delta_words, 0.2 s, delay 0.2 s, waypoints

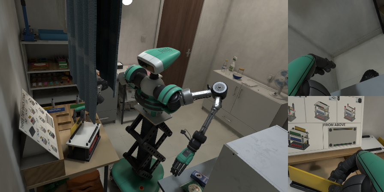R -356 813 1025, -11 91 -41, -98 -5 17, 0, tips 14 41 124, 23 54 126, 6 55 125, -10 43 56, -22 42 51. L 325 863 769, 3 100 3, 77 -5 64, 96, tips 15 12 123, 21 -106 124, 4 -106 125, -13 -107 122, -28 -104 102. Base. Camera 1014, 6 47 88, 99 -13 0

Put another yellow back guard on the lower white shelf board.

R left 1 down 8 away 1 tipnear 1t501515494i498493498m499493496r500500499l501499501 L up 1 tipaway 0 B500500500
